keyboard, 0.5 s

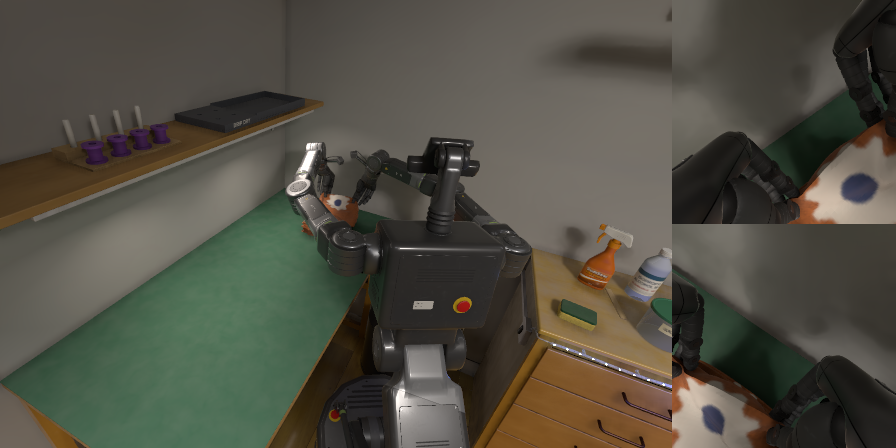R 137 671 1302, -40 87 -29, 21 39 90, 2, tips 15 35 126, 22 52 126, 6 53 127, -12 47 122, -28 49 110. L 16 671 1343, -1 98 -21, -43 -20 -88, 0, tips 14 -37 125, 21 -51 126, 2 -54 127, -13 -47 122, -28 -49 110. Base. Camera 776, 4 52 85, 100 -8 0

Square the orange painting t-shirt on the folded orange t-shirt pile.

R> a1 f13 w2 x2 L> f12 w1 x1
